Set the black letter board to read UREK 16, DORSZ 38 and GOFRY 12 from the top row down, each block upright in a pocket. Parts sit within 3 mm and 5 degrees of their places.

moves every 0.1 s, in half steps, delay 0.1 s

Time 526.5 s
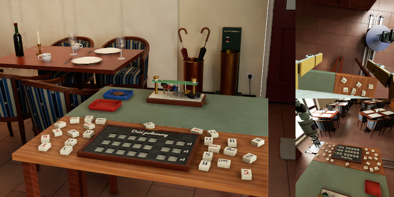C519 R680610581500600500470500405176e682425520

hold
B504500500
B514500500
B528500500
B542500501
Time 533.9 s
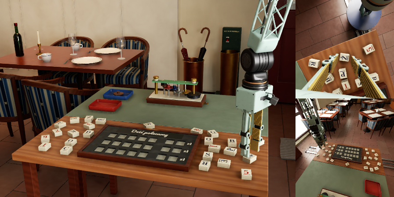C519 R592663561500600500427500431056e608471517

R500526500
R500526500
R500516500
hold
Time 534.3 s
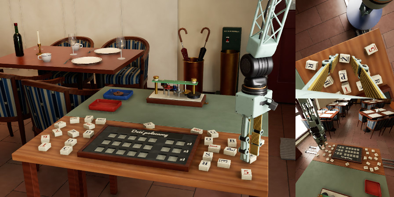C519 R592668561500600499427500432056e606474521

R500500500
hold
R500500500502500500478
R500500500
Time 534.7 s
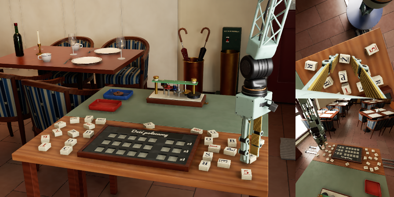C519 R592668561500600500427500432056e606474521

R500500500500500500500
hold
hold
hold
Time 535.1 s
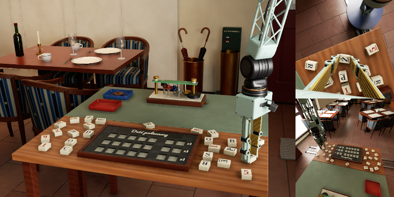C519 R592668562500600500427500432043e606474521

R500498500
R500486500
R498470500
R486456506500498500500
R468454514500496500500
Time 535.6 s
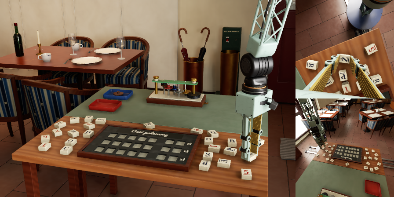C519 R591664562500600500427500432043e608470516

R438462525498492500500
R407474537500490500500
R379488546500486500500
R363498554500484502500
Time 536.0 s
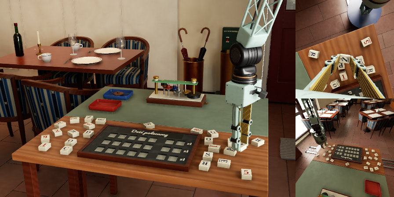C519 R580657566501600500430500429043e603470513

R357502556500484504500
R357502556502484506500
R355502556504484506500
R355504556502484506500
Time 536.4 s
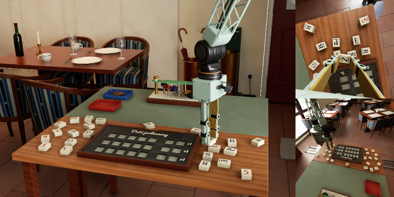C519 R548656579502600499440501420043e583480518

R355502556502484506500
R357502556502484506500
R357502556504484506500
R357504558504484506500
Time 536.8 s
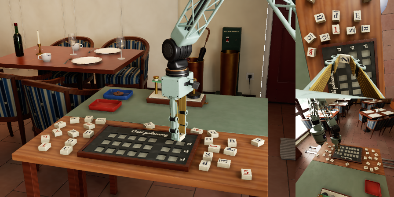C519 R519656590502600499449500414043e567493524

R357502558504484506500
R357502558502484506500
R357504558502484506500
R359506558504484506500
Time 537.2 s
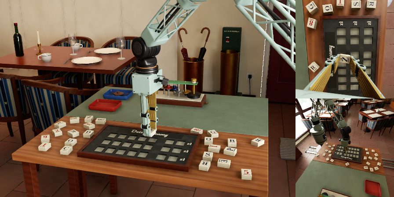C519 R490656602502600498459499409043e551510530

R369504552504486506500
R381504546504488506500
R405510539504490506500
R432516529504492506500
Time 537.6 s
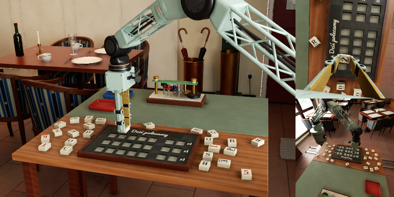C519 R464656612502600498468499405043e538531535

R460520519
R478524512502498504500
R492524506
R498518504
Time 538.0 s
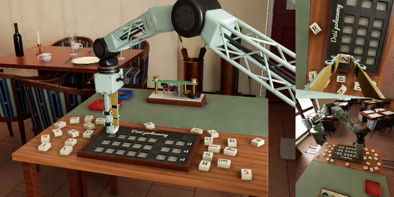C519 R456660615501600500471500404043e535538536

R500508502
hold
hold
hold
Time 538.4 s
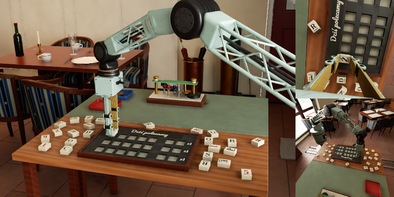C519 R456662615500600500471500404043e535538536

hold
hold
R502500500
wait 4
R498502502
R498504502
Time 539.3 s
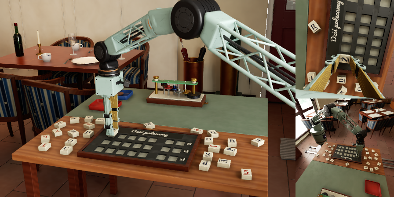C519 R456662615500600500471500404043e535538536

R498508502
R500508500
R500512500
R500510500
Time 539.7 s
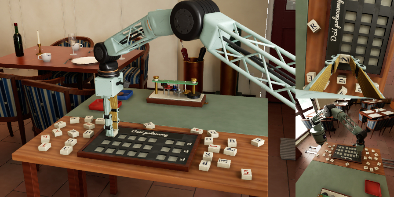C519 R456664615500600500471500404043e534539537

hold
hold
hold
hold
R500500500500500500513
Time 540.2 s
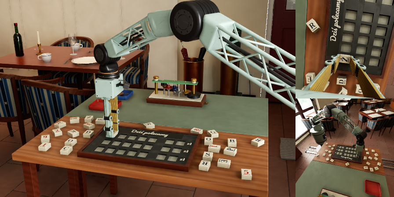C519 R456665616500600500471500404043e534539537

hold
hold
hold
R500494500
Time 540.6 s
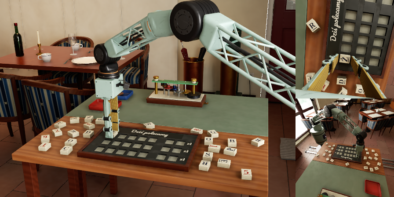C519 R456665616500600500471500404056e534540537

R500482500
R506472496
R516472488
R534476477
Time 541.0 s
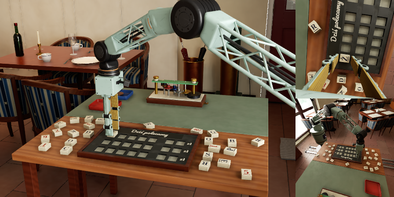C519 R457660615500600500471500404056e536535536

R559482459500502500500
R581488441
R599492427500502500500
R607496422498504498500
